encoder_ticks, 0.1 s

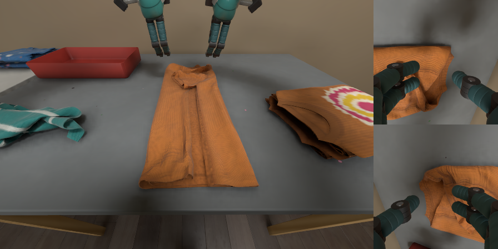R joints 94 42 -76 78 69 -66 -118, 647 -81 900, 41 9 -91, -91 4 -41, 40, tips 0 -29 146, 12 28 147, -12 28 147. L joints 90 39 -67 78 -116 72 62, 643 71 903, 41 -9 -91, 91 6 40, 40, tips 0 29 145, 12 -28 147, -12 -28 147. Torso joints 456. Base. Head 0 45. Camera 187 0 1003, 71 0 -71, 0 -100 0
3114,2524,1188,2938,2836,1295,707,40,0,-29,146,12,28,147,-12,28,147,3067,2493,1285,2935,733,2871,2750,40,0,29,145,12,-28,147,-12,-28,147,456,0,0,2048,2047,2560

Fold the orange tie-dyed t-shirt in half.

3176,2569,1216,3000,2838,1249,729,40,0,-30,146,12,28,147,-12,28,147,3127,2535,1312,2996,738,2919,2774,40,0,30,145,12,-28,147,-12,-28,147,434,0,0,2048,2047,2560
